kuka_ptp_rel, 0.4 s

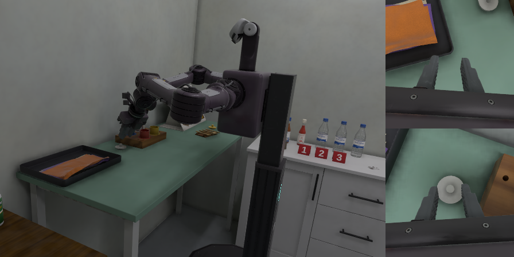R joints 98 -5 -109 71 -53 -11 -39, 599 148 72, 49 24 -84, 43 -90 0, 34. L joints 118 93 -110 130 -65 -6 -74, 459 315 142, 51 -18 -84, -34 -94 0, 33. Torso joints 713. Base. Camera -263 1259 489, 39 -89 -25, -90 -42 8

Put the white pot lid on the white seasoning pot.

R: PTP_REL {A1 -1.78, A2 -1.05, A3 -1.16, A4 -2.48, A5 1.64, A6 -0.13, A7 -1.26}
